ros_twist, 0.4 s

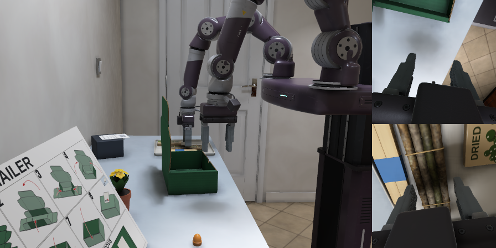R 379 -376 40, 0 0 -100, -7 -100 0, 63. L 391 175 163, 1 0 -100, -100 0 -1, 58. Base. Camera 639 1087 413, -17 -97 -19, -99 17 1

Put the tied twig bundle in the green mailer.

right_twist: {linear: {x: -0.001, y: 0.000, z: -0.050}, angular: {x: 0.00, y: 0.00, z: 0.00}}
right_gripper: {position: 0.063}
left_twist: {linear: {x: 0.001, y: 0.000, z: 0.001}, angular: {x: 0.00, y: 0.00, z: 0.00}}
left_gripper: {position: 0.058}
cmd_vel: {linear: {x: 0.000, y: 0.000}, angular: {z: 0.000}}
